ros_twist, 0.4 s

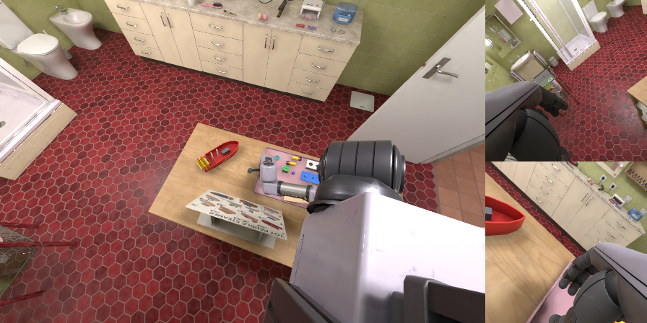R 214 -448 95, 1 0 -100, 22 -98 1, 35, tips 15 22 124, 23 72 126, 5 72 125, -11 40 66, -27 37 59. L 242 294 698, 0 0 -100, -100 0 0, 96, tips 15 12 123, 26 -105 124, 5 -106 125, -16 -106 122, -40 -102 103. Base. Head -69 65. Camera 181 -56 980, 15 -39 -91, -94 -35 0

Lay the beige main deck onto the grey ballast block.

right_twist: {linear: {x: -0.274, y: 0.051, z: -0.010}, angular: {x: 0.01, y: 0.01, z: -0.82}}
right_gripper: {position: 0.035}
right_thumb: {thumb_x: 0.000, thumb_y: 0.000, thumb_z: 0.000}
right_index: {index_x: 0.000, index_y: 0.000, index_z: 0.000}
right_middle: {middle_x: 0.000, middle_y: 0.000, middle_z: 0.000}
right_ring: {ring_x: 0.000, ring_y: 0.000, ring_z: 0.000}
right_little: {little_x: 0.000, little_y: 0.000, little_z: 0.000}
left_twist: {linear: {x: 0.000, y: 0.000, z: 0.000}, angular: {x: 0.00, y: 0.00, z: 0.00}}
left_gripper: {position: 0.096}
left_thumb: {thumb_x: 0.000, thumb_y: 0.000, thumb_z: 0.000}
left_index: {index_x: 0.000, index_y: 0.000, index_z: 0.000}
left_middle: {middle_x: 0.000, middle_y: 0.000, middle_z: 0.000}
left_ring: {ring_x: 0.000, ring_y: 0.000, ring_z: 0.000}
left_little: {little_x: 0.000, little_y: 0.000, little_z: 0.000}
cmd_vel: {linear: {x: 0.000, y: 0.000}, angular: {z: 0.000}}
head: {pan: 0.00, tilt: 0.00}
